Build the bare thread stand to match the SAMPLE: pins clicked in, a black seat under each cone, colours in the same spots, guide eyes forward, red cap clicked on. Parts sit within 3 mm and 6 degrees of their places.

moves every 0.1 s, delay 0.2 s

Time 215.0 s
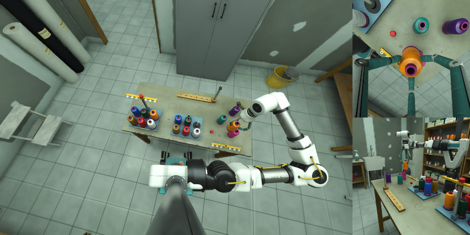C569 R596701319501600500600499507047t500469699i525515699m474516699e644649248

R433498515e488478553
R433497515e483478556
R433497515e478480558
R435498515e475481556
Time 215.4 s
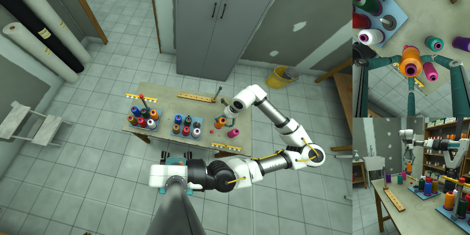C569 R574701324501600500600499507047t500469699i525515699m474516699e640641268

R439499514e473484552
R446501512e474487544
R455503509e477490535
R467505507i477488492m525481491
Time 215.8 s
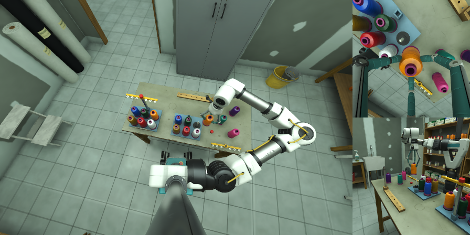C569 R554701330501600500600499507047t500469699i523513699m474517699e631634288

R479505504
R489504502
R495502500m524480491
hold
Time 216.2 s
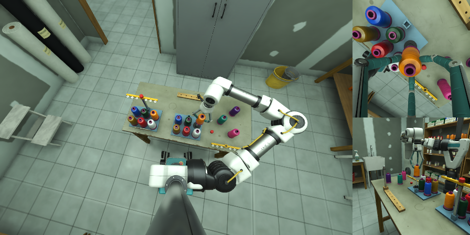C569 R545703332500600500600500507047t500469699i523514699m474517699e626632296

hold
hold
R499505500
R499513501499500501500
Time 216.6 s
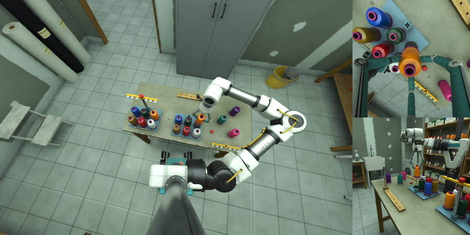C569 R545704332500600500600500507047t500469699i523514698m473516699e625633296

R499526501i479489493m524479491
R500537500
R499544500499499500500
R499546499
